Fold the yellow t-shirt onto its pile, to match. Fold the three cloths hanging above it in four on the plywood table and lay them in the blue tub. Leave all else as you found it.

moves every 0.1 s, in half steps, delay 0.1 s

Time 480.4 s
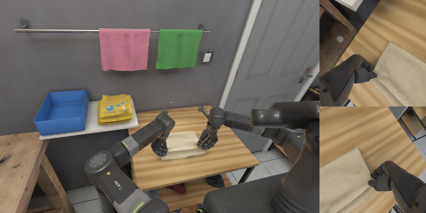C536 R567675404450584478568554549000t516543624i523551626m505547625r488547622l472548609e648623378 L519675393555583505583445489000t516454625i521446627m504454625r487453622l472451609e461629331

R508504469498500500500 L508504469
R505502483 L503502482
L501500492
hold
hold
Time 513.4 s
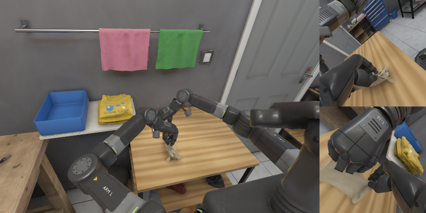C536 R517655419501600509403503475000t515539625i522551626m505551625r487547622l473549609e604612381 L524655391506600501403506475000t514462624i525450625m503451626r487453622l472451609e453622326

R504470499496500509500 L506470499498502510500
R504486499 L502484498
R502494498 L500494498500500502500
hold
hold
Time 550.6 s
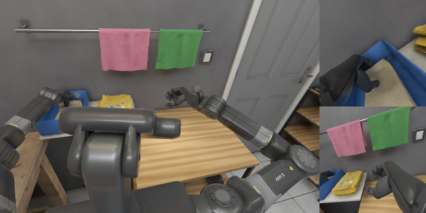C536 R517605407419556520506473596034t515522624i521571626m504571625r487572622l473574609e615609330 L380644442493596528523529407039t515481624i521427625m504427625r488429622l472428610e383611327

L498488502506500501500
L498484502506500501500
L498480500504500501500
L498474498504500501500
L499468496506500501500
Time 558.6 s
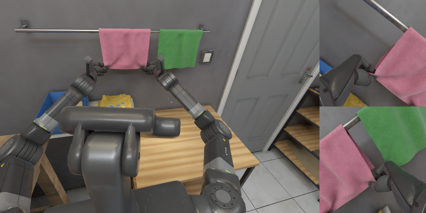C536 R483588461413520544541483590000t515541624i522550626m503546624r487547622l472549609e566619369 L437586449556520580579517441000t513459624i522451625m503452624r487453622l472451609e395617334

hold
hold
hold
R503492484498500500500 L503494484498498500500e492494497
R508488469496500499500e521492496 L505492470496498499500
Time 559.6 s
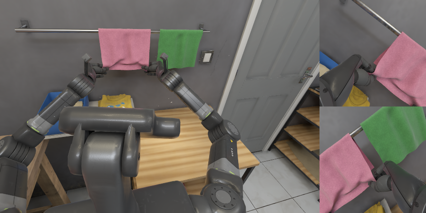C536 R487583447413524543542488590000t516541625i523550626m503546624r487547622l472549609e575616366 L441582435556524579580512441000t512458624i522451625m504451625r487453622l472451609e389615331

R513464439491498496500 L513468439490502500500e483472491
R513462439493500495500 L513462439492500501500e489470494
R513460439493500495500 L513460439492500501500e491470494
R513462439493498495500 L513458439492500501500
R513460441495498495500 L513458441494502501500
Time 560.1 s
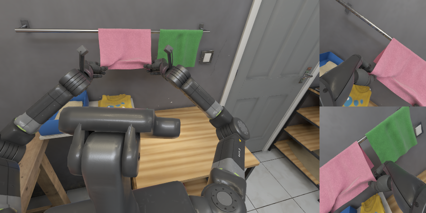C536 R491574432414530541541493591000t516541625i523550626m503546624r487547622l472549609e580609364 L444574420556530577579507439000t512458624i522451625m504450625r487453622l472451609e386607329

R513458441495500495500e516466493 L513460441494502501500
R513460441i496481491 L513460441494500501500
R513458441496498497500 L513458441496500501500
R511458441496498497500 L511458441496500501500e499462496
R509458441496500497500 L509458441e499460494
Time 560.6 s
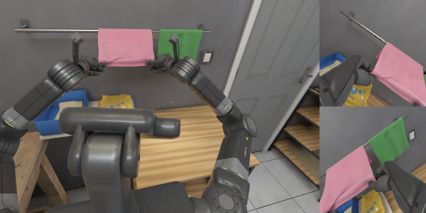C536 R494565418415534539540495591000t515541624i522550626m503546624r487547622l472549609e583603363 L448565407556534575579505439000t512458624i522451625m504450625r487453622l472451609e386601329

R507458440496500497500 L507458440496500501500e499464494
R507460438 L507460438e499468494
R506464436 L506466436e497468491
R502470433500500498500 L502472433
R496474432 L496474432
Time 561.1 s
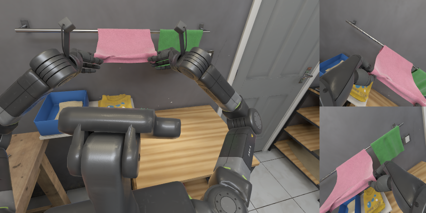C536 R497555401415536539540497591000t515542624i521551626m503546624r487547622l472549609e583593362 L450555389556536574579504439000t512458624i522451625m504450625r487453622l472451609e385590327

R490478431 L488478431e482476478
R484484434 L484482434
R482488444 L484488444e472474464
R487492459e490478498 L485492459e470472462
R492496478 L492496478e478484474
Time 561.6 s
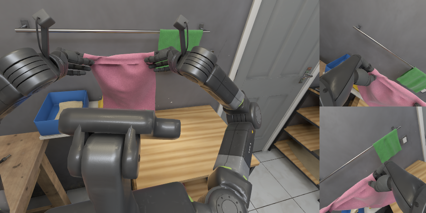C536 R494551386415536539540496591000t515542624i521551626m503546624r487547622l472549609e580586362 L447551374556536575579504439000t512458624i522451625m504450625r487453622l472451609e379584319

R497496491 L497496491
hold
hold
hold
hold
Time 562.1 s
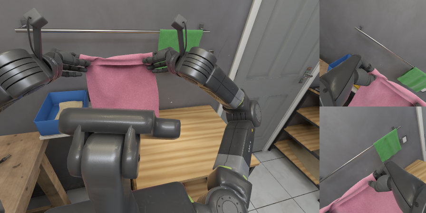C536 R493551384415536539540496591000t515542624i521551626m503546624r487547622l472549609e579586362 L446550372556536574579504439000t512458624i522451625m504450625r487453622l472451609e379583318

R501496494 L501498494
L501498494
hold
hold
hold
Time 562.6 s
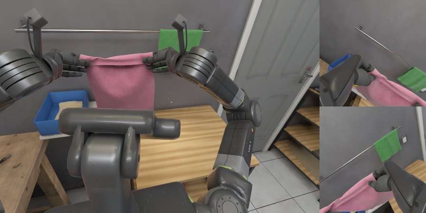C536 R493551384415536539540496592000t515542624i521551626m503546624r487547622l472549609e579586362 L447550372556536574579504439000t512458624i522451625m504450625r487453622l472451609e379583318

B500498500
B499492500
B498483500
B497473501
B496463501
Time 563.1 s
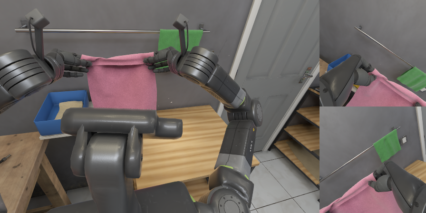C536 R495551384415537539540496591000t515542624i521551626m503546624r487547622l472549609e583586362 L448551372556536574579503439000t512458624i522451625m504450625r487453622l472451609e382583319

B494454500
B493447500
B493442501
B493439501
B493437501
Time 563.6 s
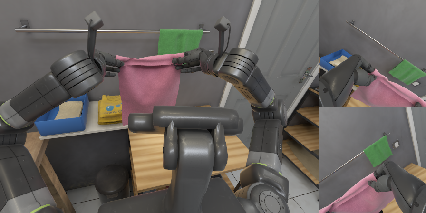C536 R524550388415536538540496592000t515542624i521551626m503546624r487547622l472549609e614586367 L478550376556536574579504439000t512458624i522451625m504450625r487453622l472451609e413583323

B493437501
B493439501
B493443501
B494448501
B495454501
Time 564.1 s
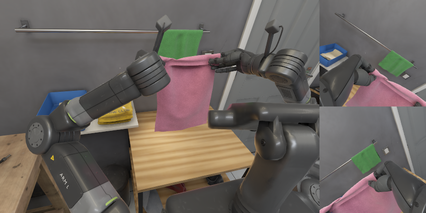C536 R557551393415536538540496592000t515542624i521551626m503546624r487547622l472549609e645586371 L511550381556536575579504439000t512458624i522451625m504450625r487453622l472451609e445583327

B496463500
B497472500
B498482500
B499492500
hold
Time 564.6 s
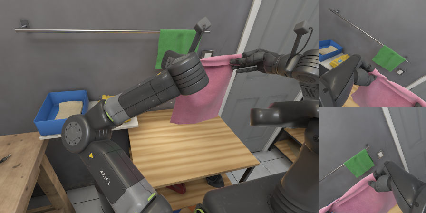C536 R572551395415536538539496592000t515542624i521551626m503546624r487547622l472549609e658585374 L526550383556536575579504439000t512458624i522451625m504450625r487453622l472451609e457583328

hold
hold
hold
hold
hold
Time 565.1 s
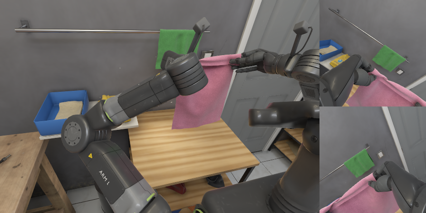C536 R572551395415537538540496592000t515542624i521551626m503546624r487547622l472549609e658586373 L525550383556536575579504439000t512458624i522451625m504450625r487453622l472451609e458583329

hold
hold
hold
hold
hold
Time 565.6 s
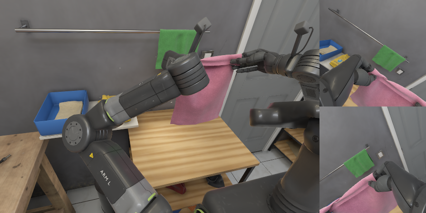C536 R572551395415536538539496592000t515542624i521551626m503546624r487547622l472549609e658586373 L525550383556536575579504439000t512458624i522451625m504450625r487453622l472451609e458583329

hold
hold
hold
hold
hold
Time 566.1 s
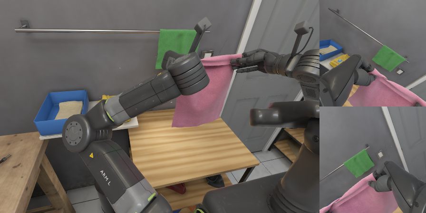C536 R572551395415536538539496592000t515542624i521551626m503546624r487547622l472549609e658586373 L526550383556536575579504439000t512458624i522451625m504450625r487453622l472451609e458583329

hold
R499512496 L499512496
R497528493498500498500 L495528493498500500500
R496546491496502497500 L493546493496500501500
R494558491496502497500 L491558492496500501500
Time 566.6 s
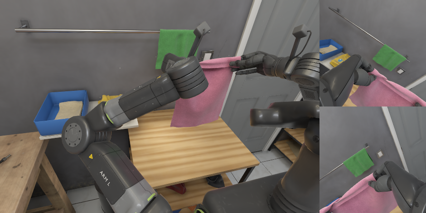C536 R572554395415537538539496592000t515542624i521551626m503546624r487547622l472549609e659587374 L525554383556537574579503439000t512458624i522451625m504450625r487453622l472451609e457585328

R494566491494502497500 L491566492494500501500
R494566491494502497500 L492566490494500499500
R496564489494500497500 L494566491494500499500e480534484
R498566489494500497500 L497566491492500501500
R502566490492500497500e519530495 L499566492492500501500
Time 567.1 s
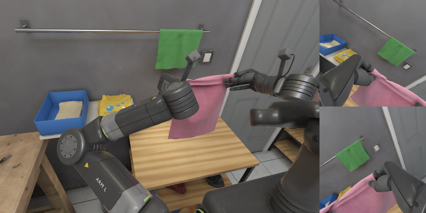C536 R570571393417541537541499591000t515542624i521551626m503546624r487547622l472549609e661595374 L523571381556540573579500439000t512458624i522451625m504450625r487453622l472451609e452595326

R501568492492500497500e518528493 L499568492492500499500
R501566492491500496500e515528495 L499568492492500499500
R501566492490500498500e513532494 L501566492490500498500
R503568496490502498500e514530492 L501566494488500498500
R500568500491502496500e509532496 L500566500488498498500
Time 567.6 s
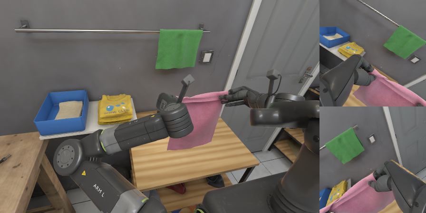C536 R570591391418545534541506591000t515542624i521551626m503546624r487547622l472549609e665604373 L523591379556545569579494439000t512458624i522451625m504450625r487453622l472451609e449606323

R499564506489502494500e507530497 L497566506488498498500
R498562514487502496500 L496564513488498498500
R493558527489502494500 L491558527488498500500
R491552539491502494500 L489552539487498502500
R488548547491502494500 L488548547489498502500
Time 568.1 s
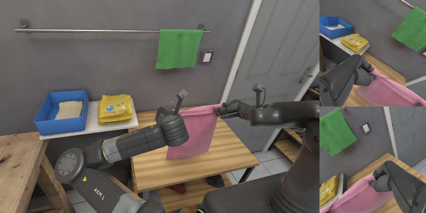C536 R569606394420551531543512590000t515542624i521551626m503546624r487547622l472549609e666611372 L523606383556551565580487441000t512458624i522451625m504450625r487453622l472451609e448613322

R487544548491502494500 L487544548490498500500
R487542550489502494500 L487542550488498500500
R489540551489502494500 L487540550486496499500e508510510
R489538551489502494500e487508506 L487538550486496499500e508508510
R488538553487502496500e484506507 L486538552486498498500e510510510
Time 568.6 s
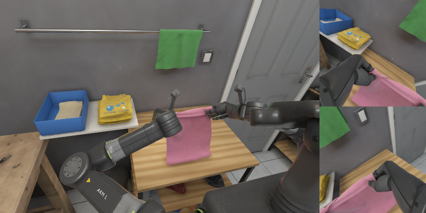C536 R566620409424559527545519587000t515542624i521551626m503546624r487547622l472549609e663617373 L519620397555559559581480445000t512457624i522451625m504450625r487453622l472451609e450619323

R486538552487502496500 L484538552486498498500e510512512
R486540552487502496500 L484540552486498498500e514512515
R486538552487502496500 L484538552486498498500e515510517
R488538553487502496500 L484538552486498498500e517508517
R489540551486502498500 L487540550486498498500e517508517
